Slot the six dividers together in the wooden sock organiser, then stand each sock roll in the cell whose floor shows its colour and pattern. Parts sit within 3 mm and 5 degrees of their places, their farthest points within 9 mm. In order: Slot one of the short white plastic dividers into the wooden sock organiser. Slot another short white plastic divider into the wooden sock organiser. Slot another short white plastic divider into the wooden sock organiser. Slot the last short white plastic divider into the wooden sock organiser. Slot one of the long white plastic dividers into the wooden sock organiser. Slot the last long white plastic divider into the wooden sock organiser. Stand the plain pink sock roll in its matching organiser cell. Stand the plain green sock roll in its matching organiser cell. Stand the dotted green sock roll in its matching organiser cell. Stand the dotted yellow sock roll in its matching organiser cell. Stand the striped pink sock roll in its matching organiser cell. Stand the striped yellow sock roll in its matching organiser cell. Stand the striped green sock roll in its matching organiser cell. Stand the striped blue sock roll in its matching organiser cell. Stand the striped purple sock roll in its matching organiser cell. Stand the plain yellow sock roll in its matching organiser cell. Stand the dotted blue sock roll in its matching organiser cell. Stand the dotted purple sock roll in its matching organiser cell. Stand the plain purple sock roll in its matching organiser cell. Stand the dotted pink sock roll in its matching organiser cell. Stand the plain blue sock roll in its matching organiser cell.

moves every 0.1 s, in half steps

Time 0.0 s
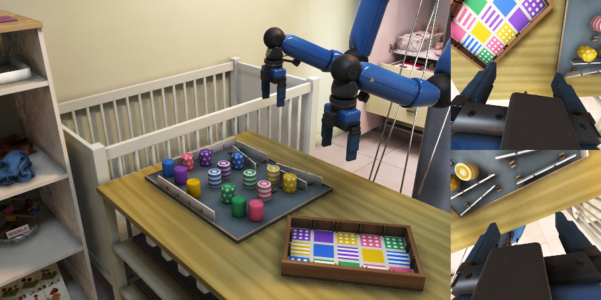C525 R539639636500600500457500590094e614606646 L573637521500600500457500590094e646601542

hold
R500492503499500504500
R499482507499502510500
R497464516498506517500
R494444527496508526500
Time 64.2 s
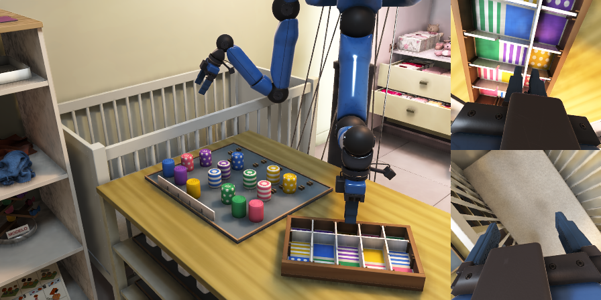C525 R465653723448585503480484597094e553657718 L578677496499600496520504598015e595642572

R500534500e494540500 L501534501e500540500
R500520500e486534501 L501520501e500532497
L500506500
hold
hold
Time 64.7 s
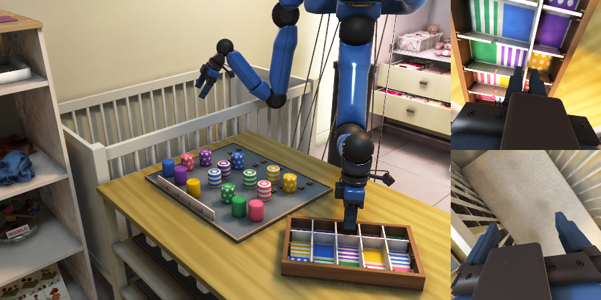C525 R465656723448585503480484597094e551664718 L578680496499600496520504598015e595649571

hold
hold
L488500505
L471498514497502500500
L448498526494508500500
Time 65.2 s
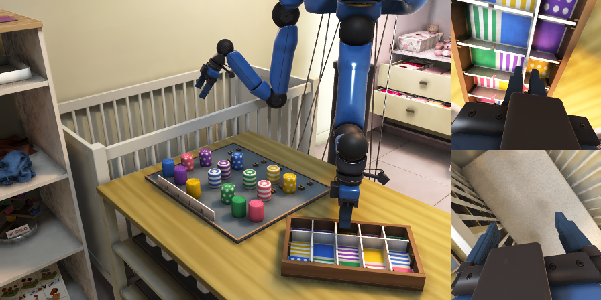C525 R466656723448585503480484597094e552664718 L574680498499600495521505598015e594649573

L426500538493514502500
L412500545496516502500
L406500548499518501500
L405500547499518501500
L405500549501518501500
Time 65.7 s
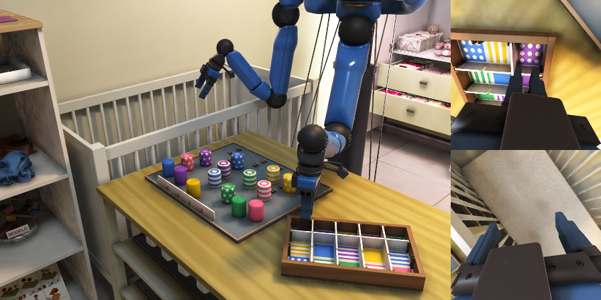C525 R465656723448585503480484597094e552664718 L548680511497600492537509593015e586652580

L405500549503518500500
L405500549503518500500
L405500549503518500500
L405500549504520498500
L407500551505518497500
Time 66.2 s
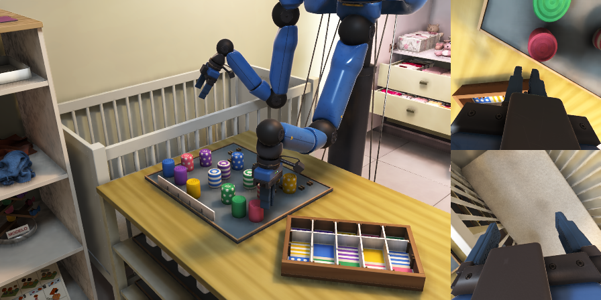C525 R465656723448585503480484597094e552664718 L522681525497600496553505585015e575650583

L408500549505518497500
L406500548505518497500
L405498549504518498500
L405498549501518499500
L406500548500518500500
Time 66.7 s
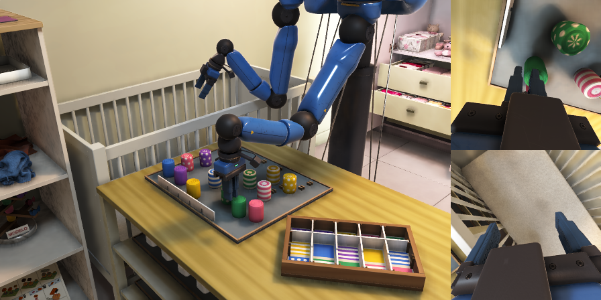C525 R465656723448585503480484597094e552664718 L495681539500600499567500574015e559642585

L406500548501518501500
L408502549501518501500
L412508545500514500500
L423516538500510500500
L449520527
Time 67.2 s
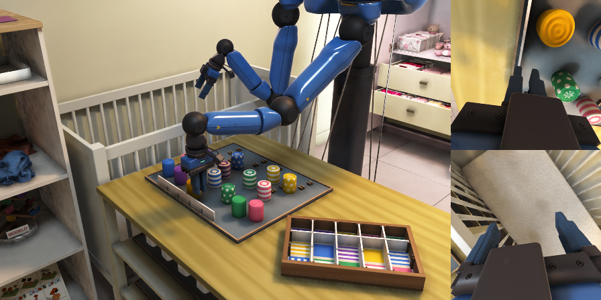C525 R465657723448585503480484597094e552664718 L472683551501600500576499565015e543630587

L474520514
L490512505
hold
L501500499
hold
hold
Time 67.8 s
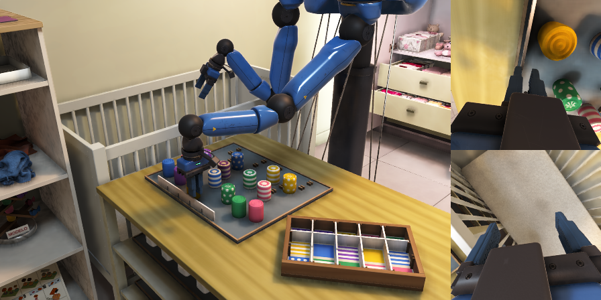C525 R465656723448585503480484597094e552664718 L470686552500600500576500565015e541628588

L496502496
L491506492
L493510493
L497514497
L500522500
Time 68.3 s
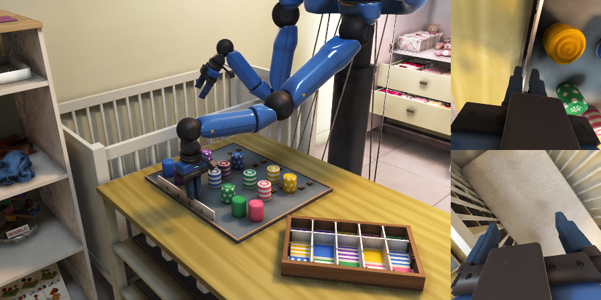C525 R465657723448585503480484597094e552664718 L468688551500600500576500565015e539625587

L500530500
L500526500
L500518500
hold
hold
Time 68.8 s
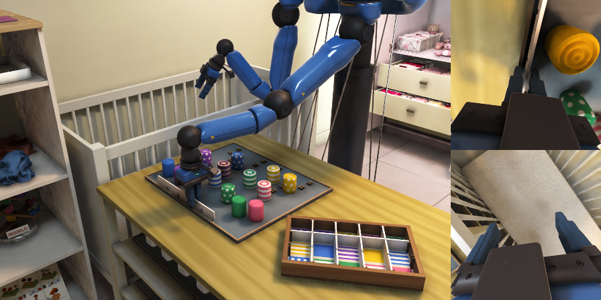C525 R465657723448585503480484597094e552664718 L468694551500600500576500565015e539624587

L501500499500500500485
hold
L500498500
hold
hold
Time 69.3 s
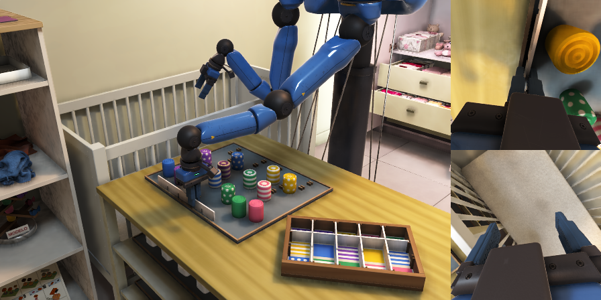C525 R465657723448585503480484597094e552664718 L468694551500600500576500565009e539624587

hold
hold
hold
L500488500
L501472499
L509450492
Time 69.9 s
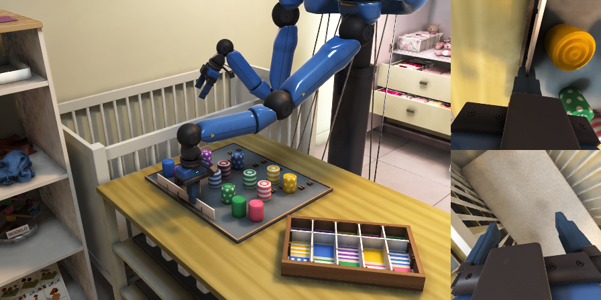C525 R465657723448585503480484597094e552664718 L468691551500600500576500565003e539625587

L522434485
L543440466500496500500
L565454448500490500500
L577472438500486500500
L580486435501486499500
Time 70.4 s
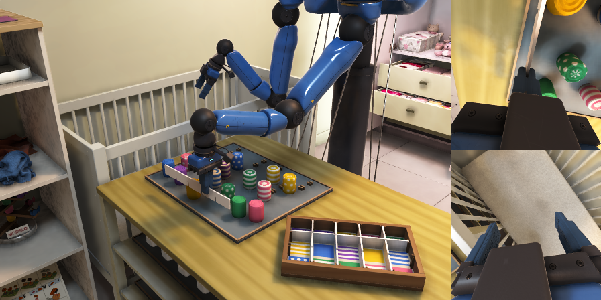C525 R465657723448585503480484597094e552664718 L482677540500600500572501570003e548632583

L581496433500486497500
L581498436499484499500
L581500436500484500500
L583500437500484500500
L584500439499484499500
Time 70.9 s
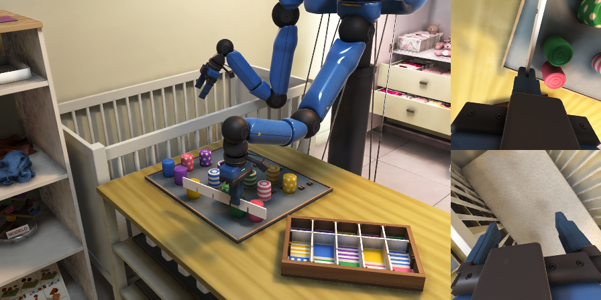C525 R465657723448585503480484597094e552664718 L504677521500600500561500580003e560637576

L584500441500484497500
L586498443500486497500
L587500444499486499500
L589500445499484499500
L589498448500484500500
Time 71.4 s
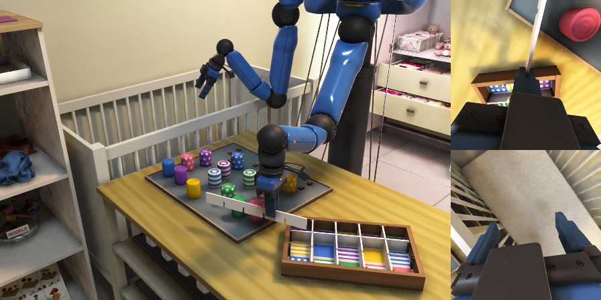C525 R465657723448585503480484597094e552664718 L529677505502600499548500588003e571640569

L591498452500484500500
L592500454499484499500
L594500455499484499500
L594498458499484499500
L595498459500486500500
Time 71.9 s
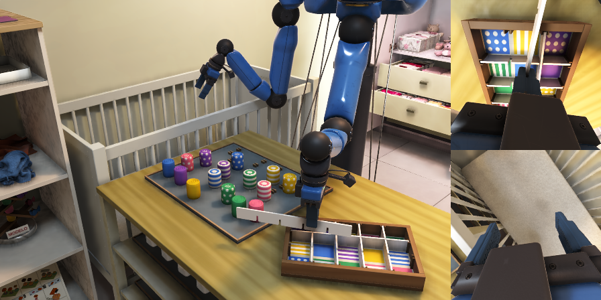C525 R465657723448585503480484597094e552664718 L552677493502600499535500594003e583640564

L595500459501486499500
L594500461500484497500
L594500461499484499500
L587504462499488499500
L577508467500494500500
